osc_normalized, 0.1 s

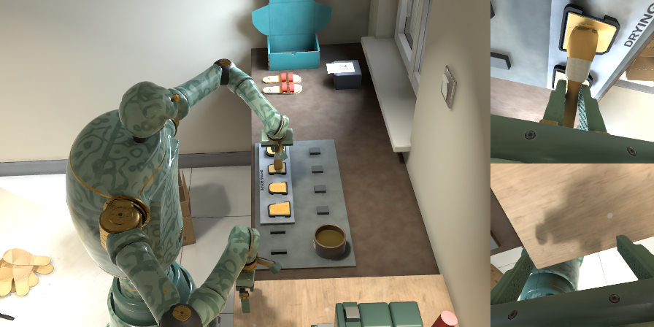R 394 -221 868, -1 -1 -100, 0 -100 1, 110. L 443 401 873, -3 47 -88, -100 -9 -1, 17. Base. Camera 565 -1159 2171, -12 75 -66, 99 10 -7

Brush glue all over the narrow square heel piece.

[0.000, 0.000, 0.000, 0.000, 0.000, 0.000, -1.00, -0.066, -0.007, 0.001, 0.000, 0.000, 0.000, 1.00, 0.000, 0.000, 0.000]
